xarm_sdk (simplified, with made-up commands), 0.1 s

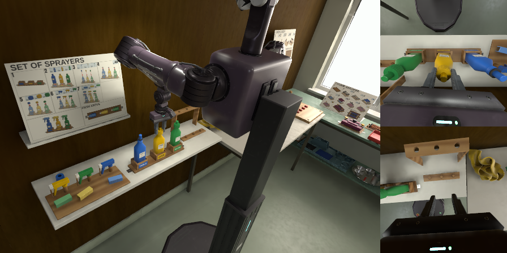R 413 -300 1052, 18 0 -98, -1 -100 0, 40. L 433 52 989, 0 0 -100, 10 100 0, 35. Base. Camera -351 731 1691, 55 -65 -53, -70 -70 13
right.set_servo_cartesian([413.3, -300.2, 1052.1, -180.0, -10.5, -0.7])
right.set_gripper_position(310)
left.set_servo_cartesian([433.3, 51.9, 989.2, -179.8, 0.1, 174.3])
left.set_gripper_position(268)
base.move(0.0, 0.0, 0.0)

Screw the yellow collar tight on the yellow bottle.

right.set_servo_cartesian([413.3, -299.9, 1052.3, -180.0, -10.4, -0.7])
left.set_servo_cartesian([433.7, 52.8, 988.6, -180.0, 0.1, 147.8])
left.set_gripper_position(191)
base.move(-0.1, 0.0, 0.0)
